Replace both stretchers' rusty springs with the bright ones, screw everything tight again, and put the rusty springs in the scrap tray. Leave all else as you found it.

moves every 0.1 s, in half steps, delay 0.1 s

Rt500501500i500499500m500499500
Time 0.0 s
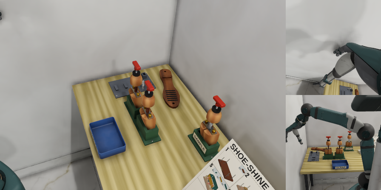C544 R360621473499600500491500600096t515488623i521606624m504606625e376597361

R511500495500502500500t500512501i500488501m500488500
R528500485500506500500t500511501i500487501
R554502478500512500500t500514501i500487501m500488500
R580504476500518500500t500513500i500488500m500488500
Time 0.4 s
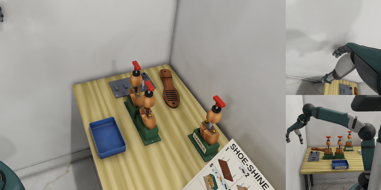C544 R364621471499600500494500600081t515498624i521594625m504596625e376596359

R599510485500524500500t500512500i500489500m500488500
R616518496500526500500t500512500i500490500m500488500
R623524501499528498500t500511500i500489500m500488500
R626528497499528498500t500501500i500499500m500499500
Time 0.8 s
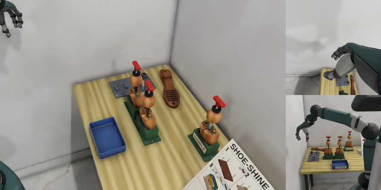C544 R385624469499600500511500599053t515513625i521581626m504582625e378596354

R625532493500528500500t501511499i500492499m500497499
R626534487502528499500t500503500i500496500m500495500
R626536483501526497500m500495500
R623536475499526498500m500499500
